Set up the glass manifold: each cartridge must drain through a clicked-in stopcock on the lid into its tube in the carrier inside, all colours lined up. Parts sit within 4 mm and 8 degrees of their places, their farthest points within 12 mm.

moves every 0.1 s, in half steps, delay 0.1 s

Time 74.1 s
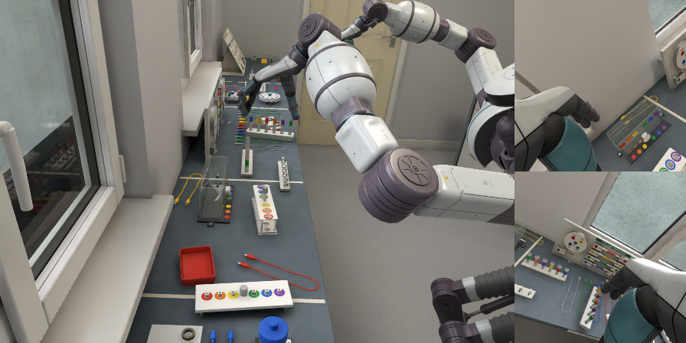C528 R586596660500600500403500522119t521486652i530630654m506630655e722571661 L515597522500600500597500477119t522514652i530370654m506370654e572594417

hold
B501499500
B504495502
B507489504
B511483506
B515478507
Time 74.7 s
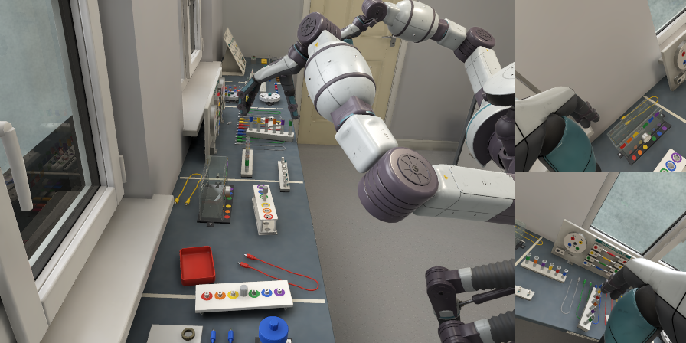C528 R584595661499600501402499522119t521486652i530630654m506630655e721571663 L514596522500600500597500477119t522514652i530370654m506370654e572594419

B518473508
B521470510
B523467511
B524465512
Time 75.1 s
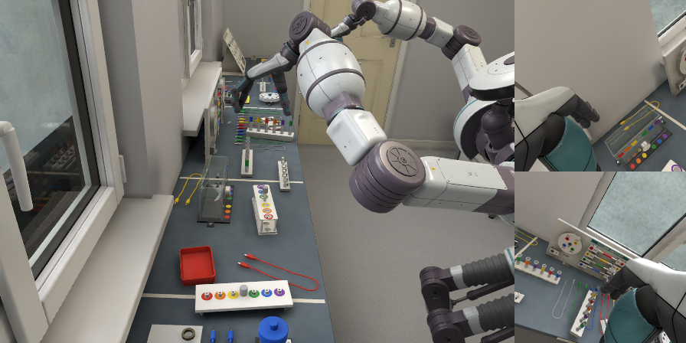C528 R576596670499600500402499519119t521486652i530630654m506630655e712571675 L509597530500600500598500479119t522514652i530370654m506370654e569594427

B525464512
B526463513
B526463512
B524464512
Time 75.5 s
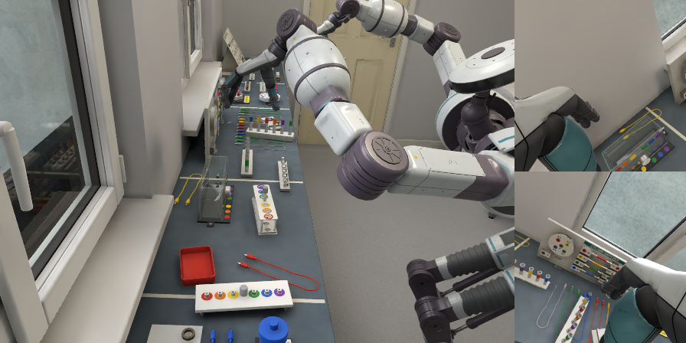C528 R564596681500600500401499516119t521486652i530630654m506630655e698571692 L502597538500600500598500483119t522514652i530370654m506370654e564594439

B523467511
B521470510
B518473509
B515477508
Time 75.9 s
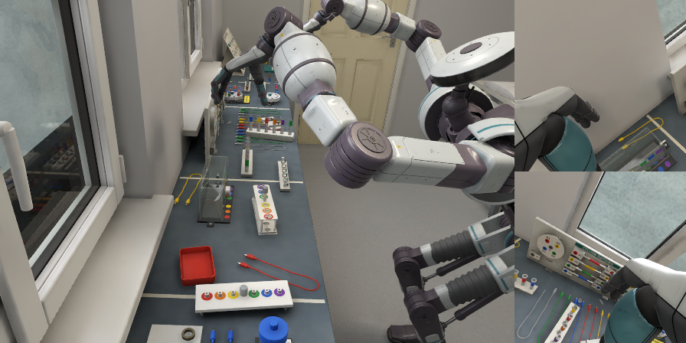C528 R550596693500600500401500513119t521486652i530630654m506630655e685571707 L493597549500600500599500486119t522514652i530370654m506370654e560594450

B512482506
B509488504
B505493502
hold
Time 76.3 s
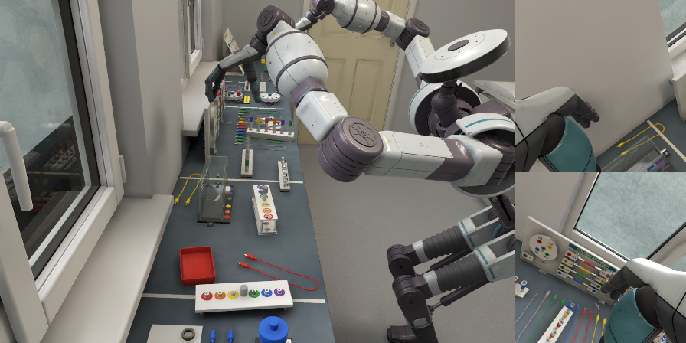C528 R543596699500600500401500511119t521486652i530630654m506630655e678571715 L488597553501600500599499488119t522514652i530370654m506370654e557594456

hold
hold
hold
hold
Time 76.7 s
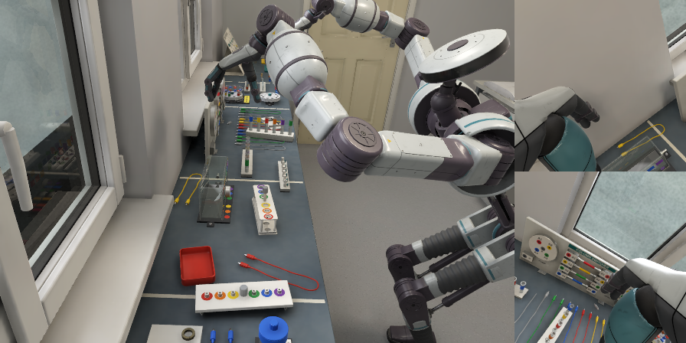C528 R542596699500600500401499511119t521486652i530630654m506630655e678571716 L488596553500600500599500488119t522514652i530370654m506370654e557594456

hold
R500494500 L500492500e496504506
R502480500e502484500 L502480500e493512514
R502468498e504470498 L504468500e491508518
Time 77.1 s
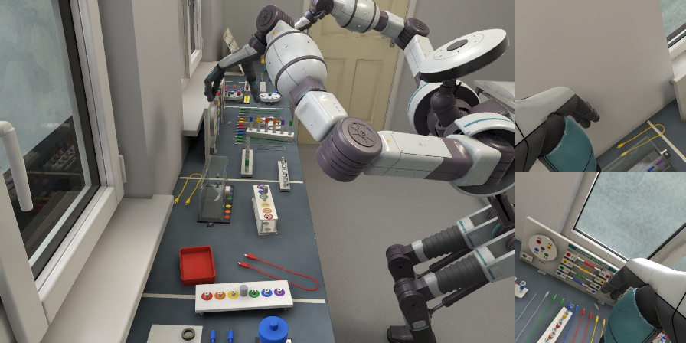C528 R542596699500600500401500511119t521486652i530630654m506630655e678571716 L488596553501600500599499488119t522514652i530370654m506370654e557594457

R502460500e504460496 L502460500e493498520
R502450500e504452494 L500450500e493488522
R502446500500500502500e504452494 L500448500e495482522
R500456500e504456496 L500458500e499480516
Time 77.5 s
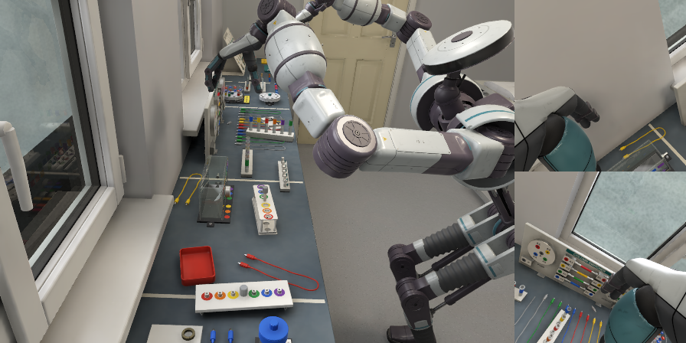C528 R542587699499600500401499511119t521486652i530630654m506630655e678563715 L488587553500600500599500488119t522514652i530370654m506370654e555594461

R500462500e502458498 L502462500e500478512
R500458500e502456498 L500458500500500502500e501474514
R500454500e502452496 L500452502e501470514
R500458500e502454496 L500458500e501470514
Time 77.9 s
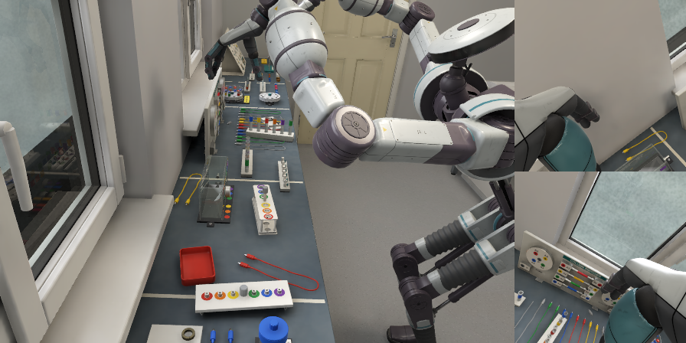C528 R543577699499600500401499511119t521486652i530630654m506630655e679553714 L488578553500600500599500488119t522514652i530370654m506370654e555589465

R502458500e502456496 L502458500e501472514
R500460500e502458496 L500462500e500472512
R500464500e502460498 L500464500e502472510
R500460500e502456498 L500462500e502470512
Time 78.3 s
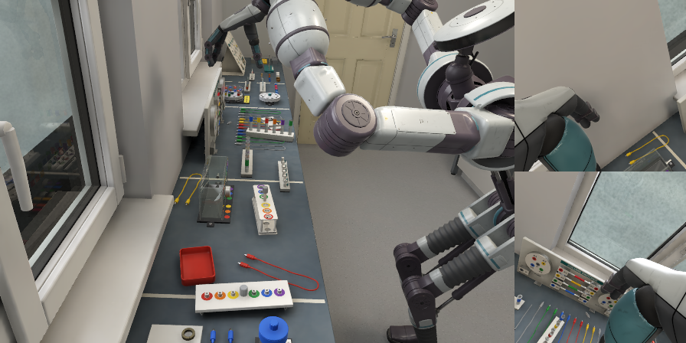C528 R543568699499600500401499511119t521486652i530630654m506630655e679543713 L489568553499600500599501488119t522514652i530370654m506370654e555583467

R500456500e504452498 L500456500e503468514
R500452500e504446496 L500452500e503466516
R500454500e504446496 L500454500e505466516
R500454500e504446496 L500456500e505466516
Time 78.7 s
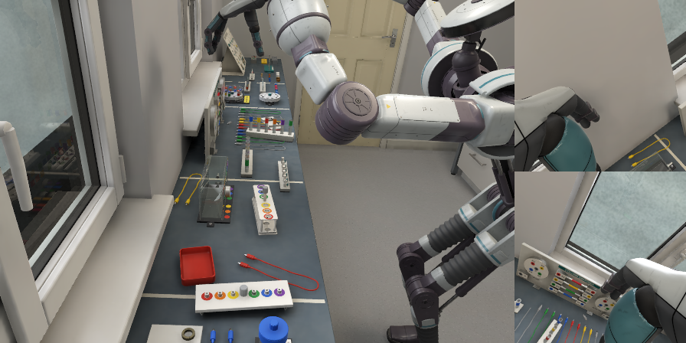C528 R543559699499600500401499511119t521486652i530630654m506630655e679533713 L489559553499600501599501488119t522514652i530370654m506370654e556576470

R500460500e504448496 L500462500e505470516
R498470500e502452496 L498472500e507478516
R496482502e500462498 L496484500498500498500e505490516
R496496502500500498500e498480500 L496498500e501504516
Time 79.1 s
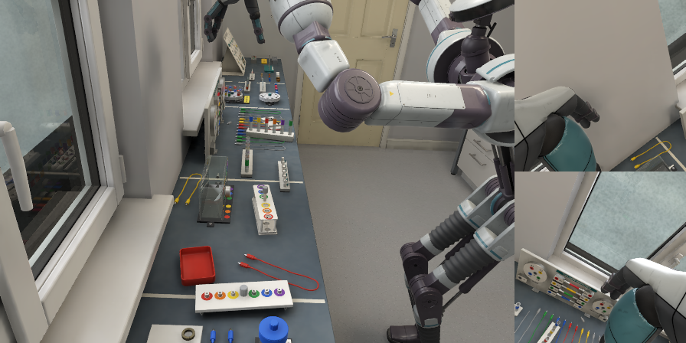C528 R543551699499600500401499511119t521486652i530630654m506630655e680522712 L489551553499600501599501488119t522514652i530370654m506370654e557570473

R496504502 L496508502e498512512
R498502500
hold
hold
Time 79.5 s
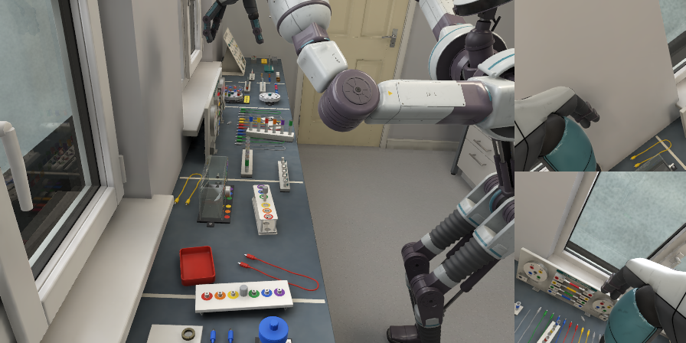C528 R542551699500600500401500511119t521486652i530630654m506630655e679520712 L488552554501600500599499488119t522514652i530370654m506370654e557572475

L511500484500498500500e507494474
L517510465e514488445
L524522441502496500500e528484405
L533532421502494500500e543476376
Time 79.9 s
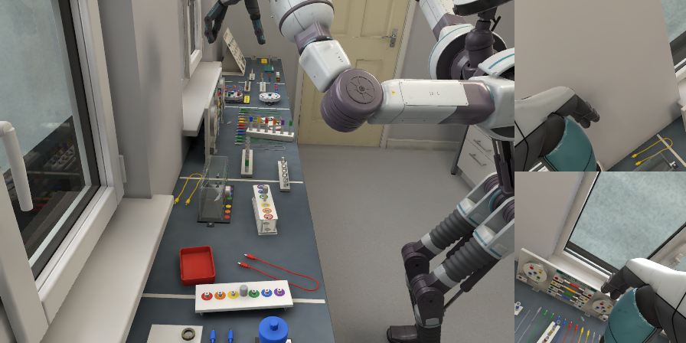C528 R542551700500600500401500511119t521486652i530630654m506630655e680519712 L489552551500600499599500489119t522514652i530370654m506370654e558570470

L542536398502492500500e557476362
L550540388502490500500e561500371
R502498500 L551544386502490498500e561526385
L550546388500490498500e564534395
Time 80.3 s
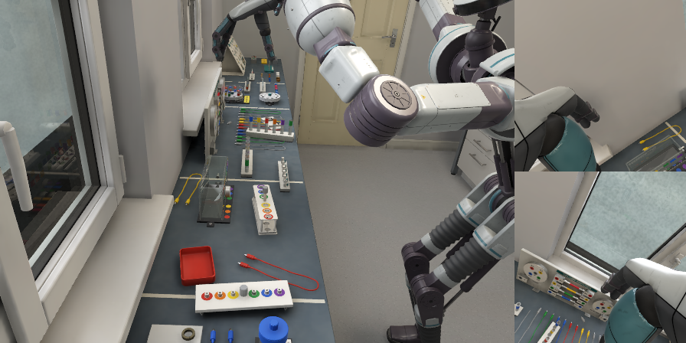C528 R542551699500600500401500511119t521486652i530630654m506630655e680520712 L497561531500600500600500495119t522514652i530370654m506370654e569568443

L548548388500490498500
L549544386500490498500
L551544384500490498500
L551544384500490498500
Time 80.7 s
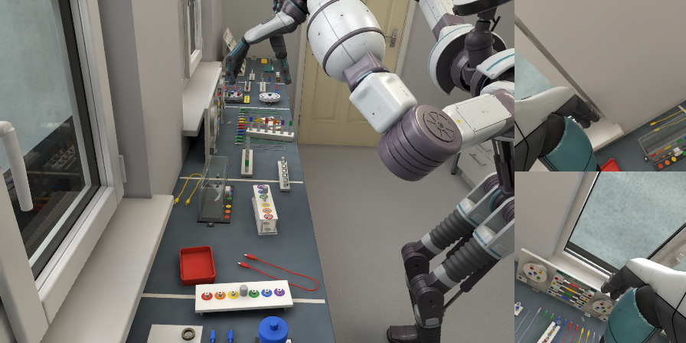C528 R542551700500600500401500511119t521486652i530630654m506630655e680520712 L508571508500600500600500502119t522514652i530370654m506370654e583575422

L549546386500490498500e601512412
L550546388500490498500
L550546390500492500500
L550546390500492500500
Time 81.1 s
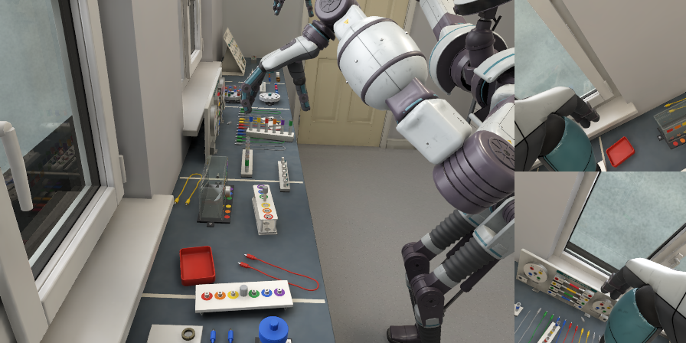C528 R542550699499600500401499511119t521486652i530630654m506630655e680519712 L518580483500600500600500509119t522514652i530370654m506370654e604579402

L550544388500490498500
L550546388500490498500
L550546388500490500500
L550544388500490500500
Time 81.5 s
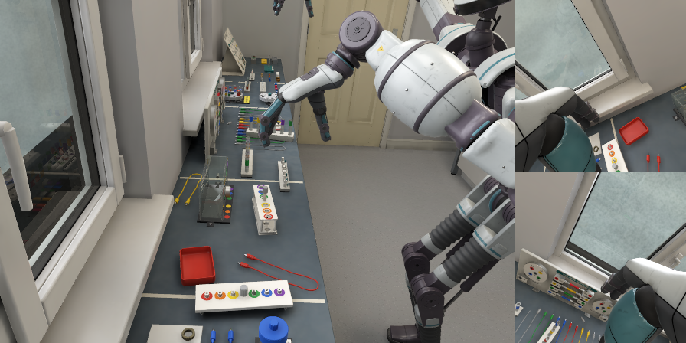C528 R542551699500600500401500511119t521486652i530630654m506630655e680519712 L528590460500600500599500516119t522514652i530370654m506370654e631577388

L550544388500490500500
L550544388500490500500e633452479
L550546388500492500500e624452491
L550546388500492500500e616448499
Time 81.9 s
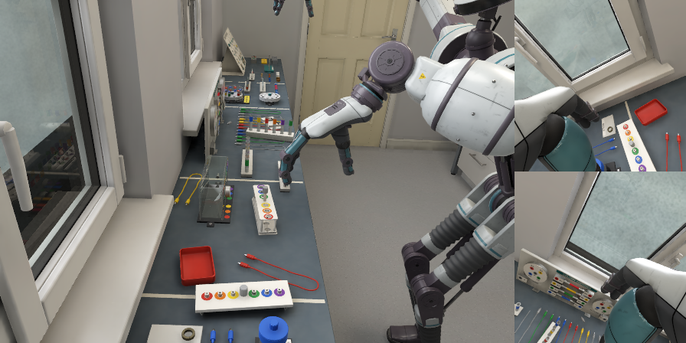C528 R542550699499600500401499511119t521486652i530630654m506630655e680519712 L539600436500600500597500523119t522514652i530370654m506370654e661567381

L548542394500490500500e602444506
L542538402500490500500
L537536414500492500500
L531530427500494500500
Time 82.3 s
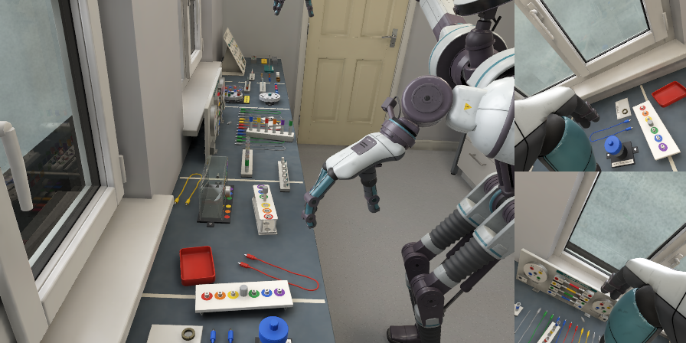C528 R542550699500600500401500511119t521486652i530630654m506630655e680520712 L549609414500600501596500529119t522514652i530370654m506370654e682557381

L526524441500496500500
L522520453500496500500
L515514465
L509508478498498500500
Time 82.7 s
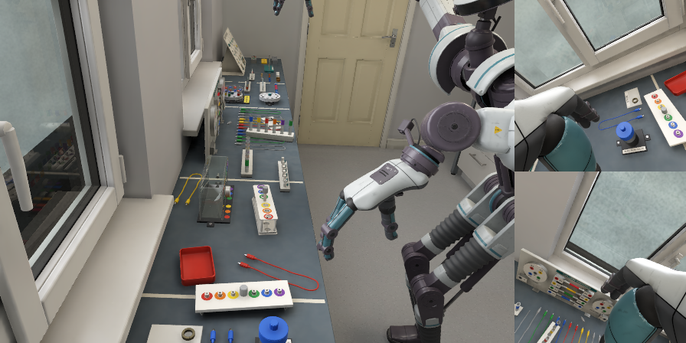C528 R542550699500600500401500511119t521486652i530630654m506630655e680520712 L554615400500600501595499532119t522514652i530370654m506370654e692552383

L504506490
L502502496
hold
hold
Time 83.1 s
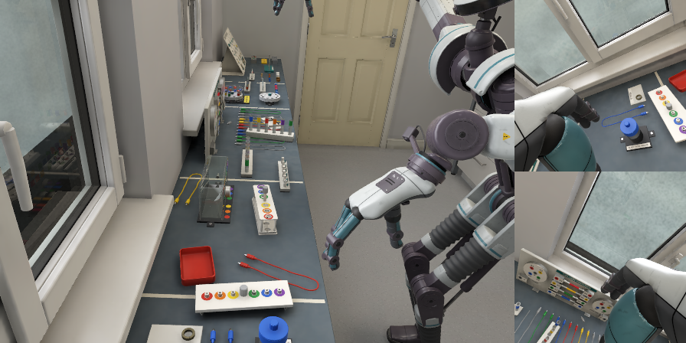C528 R542550699500600500401500511119t521486652i530630654m506630655e680519712 L556616397500600500594500533119t522514652i530370654m506370654e693551383

hold
hold
R502500502
R504502506500502500500
R506504510
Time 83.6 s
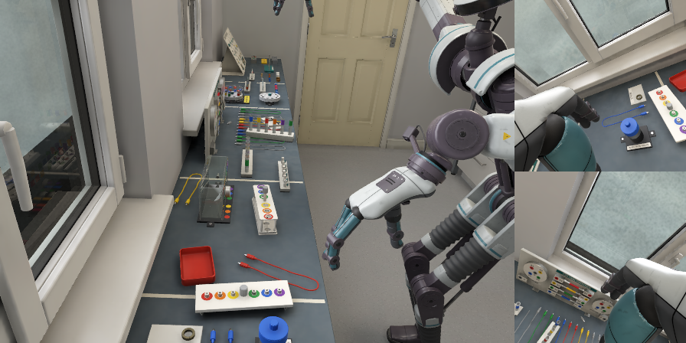C528 R542550700500600500401500511119t521486652i530630654m506630655e680520712 L556616397500600500594500533119t522514652i530370654m506370654e693551383

R508506512500502500500
R511506514500504500500e512502502
R513508518500504500500e516502501
R517510519500504500500e518506503 L500500500
